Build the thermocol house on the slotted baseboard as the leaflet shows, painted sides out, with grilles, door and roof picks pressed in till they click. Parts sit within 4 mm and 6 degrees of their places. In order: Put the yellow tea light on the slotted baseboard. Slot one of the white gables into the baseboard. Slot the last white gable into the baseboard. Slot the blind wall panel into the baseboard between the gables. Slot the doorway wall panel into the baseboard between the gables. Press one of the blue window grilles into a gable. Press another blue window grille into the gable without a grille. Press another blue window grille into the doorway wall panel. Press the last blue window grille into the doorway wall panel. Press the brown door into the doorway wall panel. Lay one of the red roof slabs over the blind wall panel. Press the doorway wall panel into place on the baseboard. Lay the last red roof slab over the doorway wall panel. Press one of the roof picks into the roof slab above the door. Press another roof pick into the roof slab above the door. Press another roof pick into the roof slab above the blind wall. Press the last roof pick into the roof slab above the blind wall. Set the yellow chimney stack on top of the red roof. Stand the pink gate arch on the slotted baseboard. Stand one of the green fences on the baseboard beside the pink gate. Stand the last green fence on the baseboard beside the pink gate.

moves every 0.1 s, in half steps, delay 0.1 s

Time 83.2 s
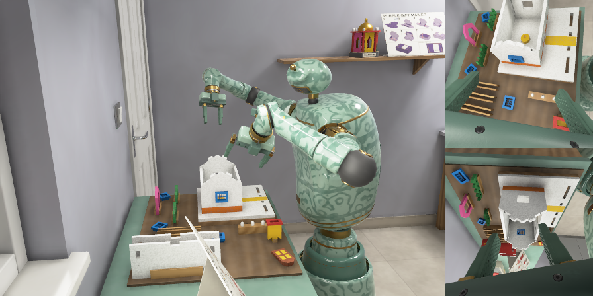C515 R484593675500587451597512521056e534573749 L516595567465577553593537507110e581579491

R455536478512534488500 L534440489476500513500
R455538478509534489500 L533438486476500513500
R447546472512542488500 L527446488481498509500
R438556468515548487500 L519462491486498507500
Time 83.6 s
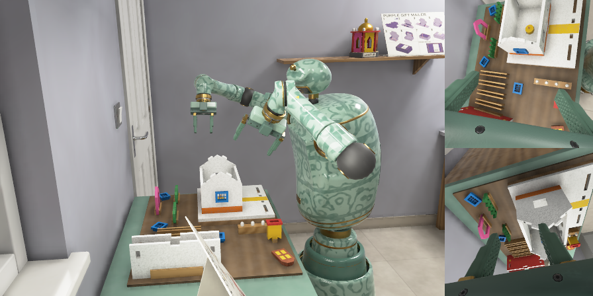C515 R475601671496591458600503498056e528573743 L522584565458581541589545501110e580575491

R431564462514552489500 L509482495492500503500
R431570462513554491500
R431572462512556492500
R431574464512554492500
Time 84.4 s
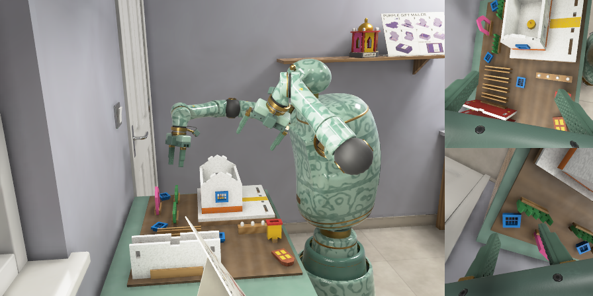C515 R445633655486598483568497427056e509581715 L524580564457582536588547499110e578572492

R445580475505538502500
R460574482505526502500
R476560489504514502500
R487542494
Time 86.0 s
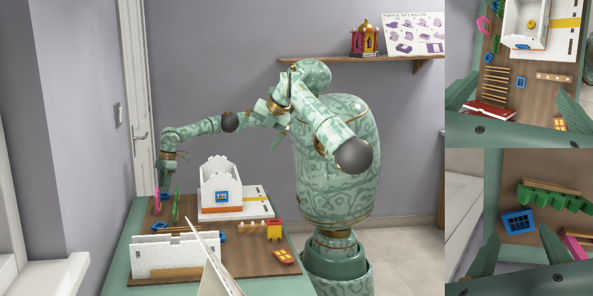C515 R433655650482598491547500412056e504593693 L524580564457582536588547499110e578572492

R497530497498500499496
R496516498
R500504500500500500496
hold
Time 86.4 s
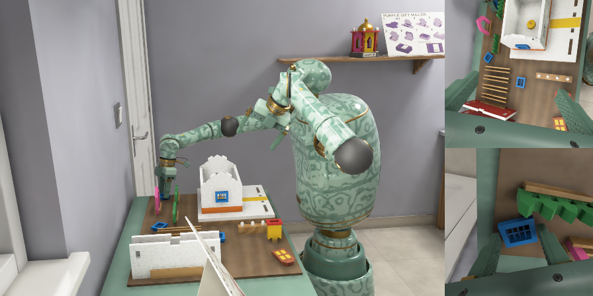C515 R433661649483598490548499412052e505597690 L524580564457582536588547499110e578573492

R502498501500500500496
hold
R500494500500500500496
R500476500
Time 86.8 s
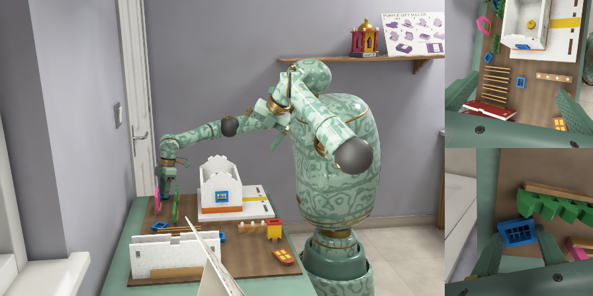C515 R433661649483598490548499412047e505597690 L524580564457582536588547499110e578573492

R503452499500500500496
R510430502495504498505
R520418505489510491500
R538432508477522479500
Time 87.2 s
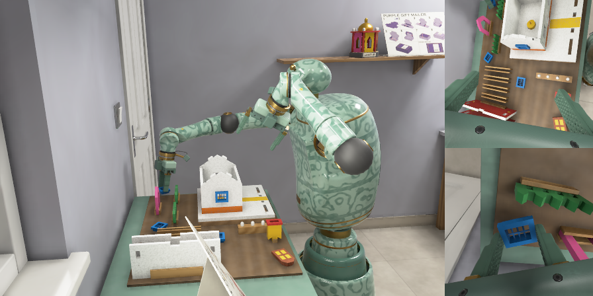C515 R434649649484598487546496411046e504590696 L524580564457582537588547499110e578573492

R555456509465530471500
R561470515462534468500
R562474517464534464500
R563478515464536462500
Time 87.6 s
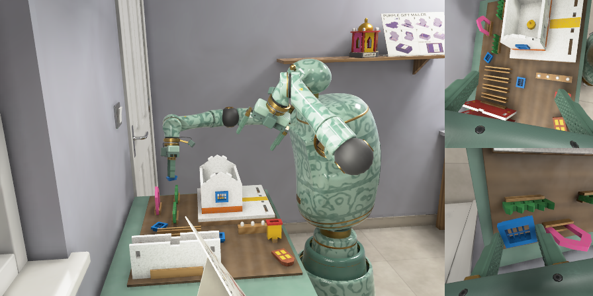C515 R445640652499594466521467408046e508591712 L524580564457582537588547499110e578573492

R563486515467536461500
R562490519470536460500
R561492521469536457500
R560494518471534456500
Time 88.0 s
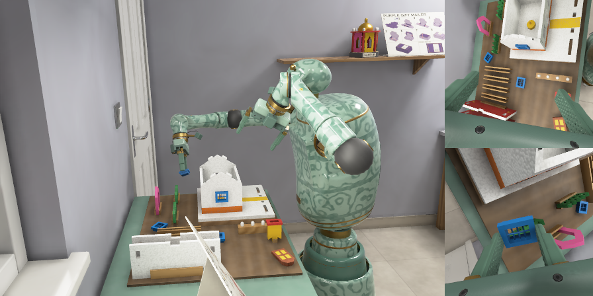C515 R458637655512581443483445418046e515598727 L524580564457582537588547499110e578573492

R558496517474534455500
R554498518475534454500
R552502517475534454500
R551504514477534453500
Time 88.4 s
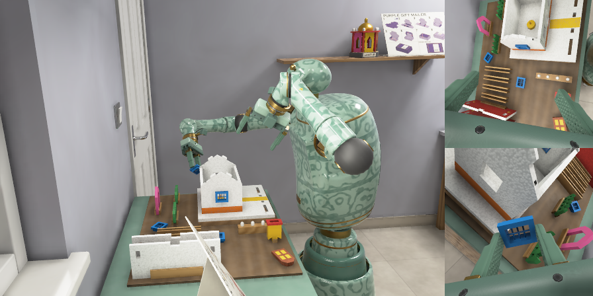C515 R469636659518565426449443436046e522605736 L524580564457582537588547499110e578573492

R547504512477532453500
R544506509477530453500
R542508508479530453500
R540510505480530452500
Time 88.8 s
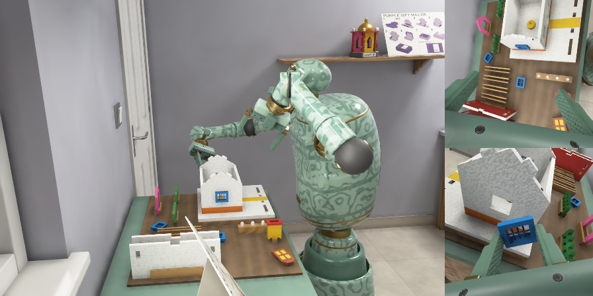C515 R479637662518544412417459462046e534612745 L524580564457582537588547499110e578573492

R538510499481528450500
R534512489482526452500
R530512478483522460500
R519506467489514475500
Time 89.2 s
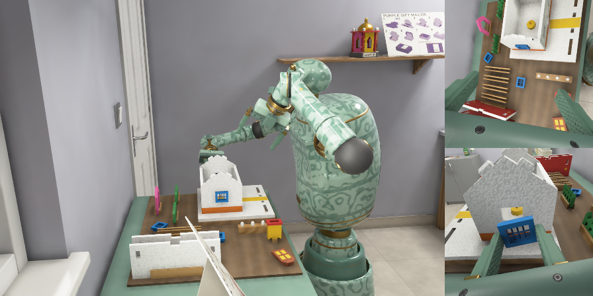C515 R488640660509524403401493489046e546618751 L524580564457582537588547499110e578573492

R509502465498506490500
R504500477
R501498492500500500500
hold
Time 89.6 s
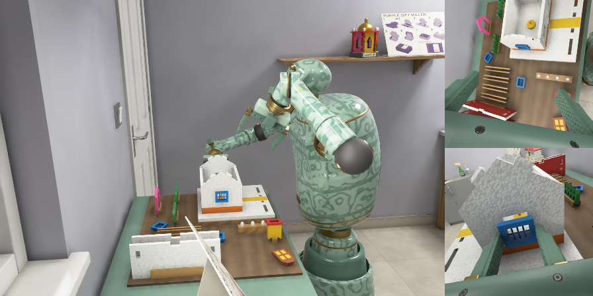C515 R490641655506521402400501494046e546619750 L524580564457582536588547499110e578572492

R502500501
hold
R503500493
R506502487499500502500
R507502485
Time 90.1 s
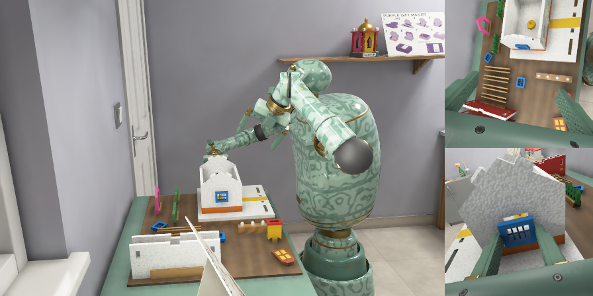C515 R491641654506521402400501494046e546620750 L524580564457582536588547499110e578572492

R507502485
R505500485
R503500484
R502500486
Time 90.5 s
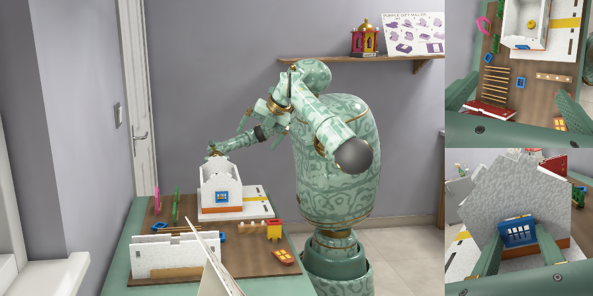C515 R492641650506520402400500494046e545621749 L524580564457582536588547499110e578572492

R501500487
R502500486
R502502486
hold
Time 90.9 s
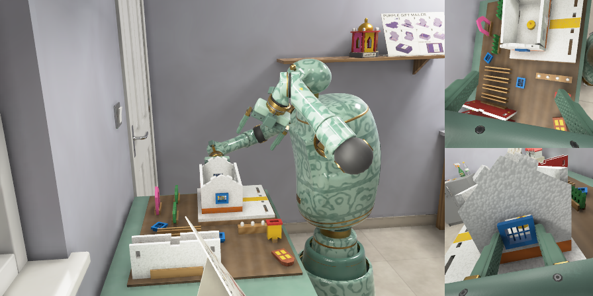C515 R492641649506520402400500494047e545621748 L524580564457582536588547499110e578573492

hold
R501502498
R501502503
hold
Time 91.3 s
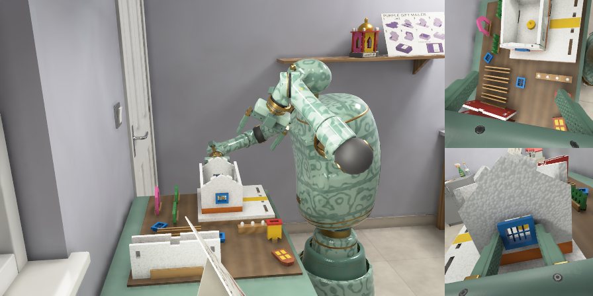C515 R492641649506520402400500494046e545621748 L524580564457582536588547499110e578573492

hold
R501502503500500500500
R500502504498500499500
R500502504498500499500
R500502504497500501500
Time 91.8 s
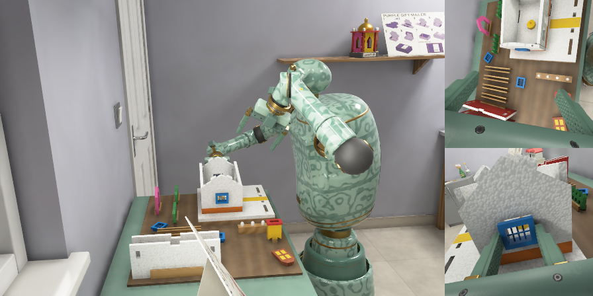C515 R492641649506519402400500494046e545622748 L524580564457582536588547499110e578573492

R500500504497500501500
R500500504496500498500
R500500504
R500500504496500500500
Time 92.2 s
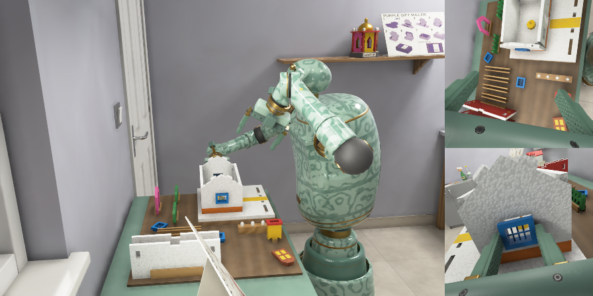C515 R492641650506516402400500494046e546622748 L524580564457582536588547499110e578573492

R500498504496502500500
R501498503496502500500
R501500503
R500500504496500500500
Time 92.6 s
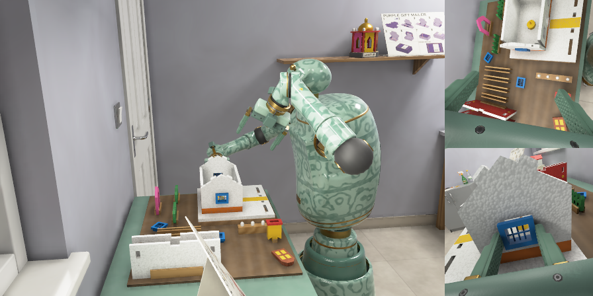C515 R492641651506513401400500494046e547623748 L524580564457582536588547499110e578573492

R500498504
R500498504496500498500
R501500503496500498500
R501500503496500500500
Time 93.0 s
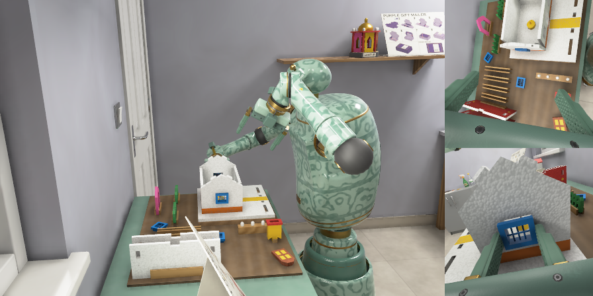C515 R492641652506510401400501494046e547624748 L524580564457582536588547499110e578573492

R500500504
R500500504496500500500
R500498504
R501498503496500500500
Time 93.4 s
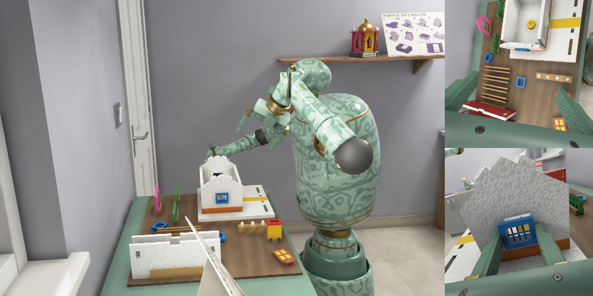C515 R492642653506508400400500494046e548625748 L524580564457582536588547499110e578572492

hold
hold
hold
hold
R500498496
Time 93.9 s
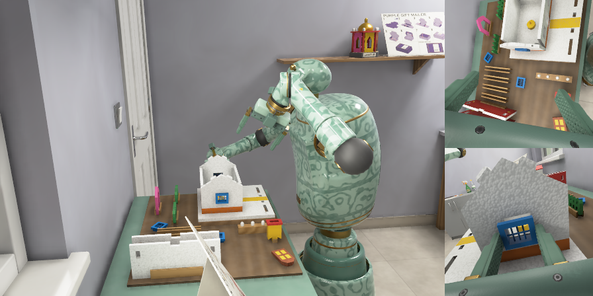C515 R492642653506506400400500494046e548625748 L524580564457582536588547499110e578573492

R498498490
R498498486
R500500485
R501500487
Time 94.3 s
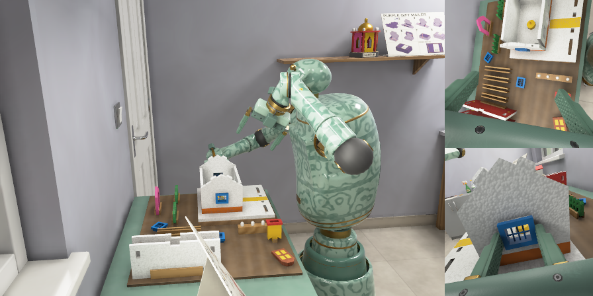C515 R491641650506506400400500494046e547626747 L524580564457582536588547499110e578573492

R502500490
R501500492
R501500494
hold
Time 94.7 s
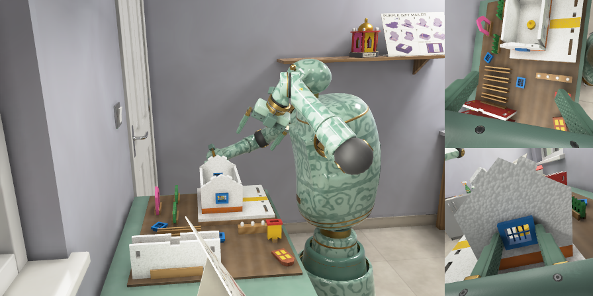C515 R491641649505506400400500495046e546627746 L524580564457582536588547499110e578572492

hold
R502500501
R500500504
R500500504
hold
